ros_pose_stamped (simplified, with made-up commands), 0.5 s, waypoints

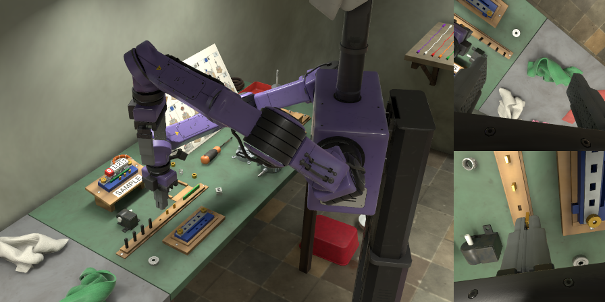R 549 36 905, 1 0 -100, -90 43 0, 3. L 489 236 1239, 0 0 -100, 0 100 0, 94. Base. Camera 159 1236 1916, 13 -82 -55, -99 -15 -1
right_pose: {position: {x: 0.5491, y: 0.0361, z: 0.9045}, orientation: {x: -0.533, y: 0.846, z: -0.001, w: 0.003}}
right_gripper: {position: 0.0030}
left_pose: {position: {x: 0.4889, y: 0.2357, z: 1.2389}, orientation: {x: 0.000, y: -1.000, z: 0.000, w: 0.000}}
left_gripper: {position: 0.0940}
base: {forward: 0.0000, left: 0.0000, turn_left: 0.000}

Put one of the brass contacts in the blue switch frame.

right_pose: {position: {x: 0.4732, y: 0.0348, z: 0.9210}, orientation: {x: -0.533, y: 0.846, z: 0.000, w: -0.001}}
right_gripper: {position: 0.0000}
left_pose: {position: {x: 0.4886, y: 0.2354, z: 1.2390}, orientation: {x: 0.000, y: -1.000, z: 0.000, w: 0.000}}
